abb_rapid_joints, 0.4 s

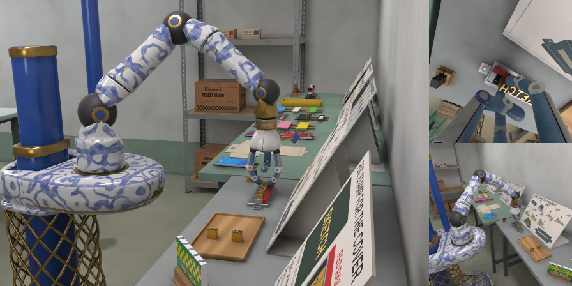R joints -46 42 -39 98 32 52 75, 521 145 43, 0 0 -100, 14 -99 0, 28, tips 0 28 103, 17 9 147, -16 9 147. Torso joints 526. Base. Camera 945 -1113 467, -41 88 -23, 91 42 -2
MoveAbsJ [-45.8,41.8,-39.3,98.1,32.2,52.3,74.9], vmax, fine, tool0;
g_MoveTo 28.0;
Set_thumb [0.0,28.1,102.6];
Set_index [17.4,9.0,147.1];
Set_middle [-16.0,8.7,146.6];
Set_torso [526.1];
Set_base [0.0,0.0,0.0];

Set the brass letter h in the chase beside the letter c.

MoveAbsJ [-45.2,42.2,-39.0,98.3,32.5,51.6,74.4], vmax, fine, tool0;
g_MoveTo 13.0;
Set_thumb [0.0,28.0,102.6];
Set_index [12.9,8.5,145.9];
Set_middle [-11.8,7.9,144.9];
Set_base [0.0,-0.1,0.0];
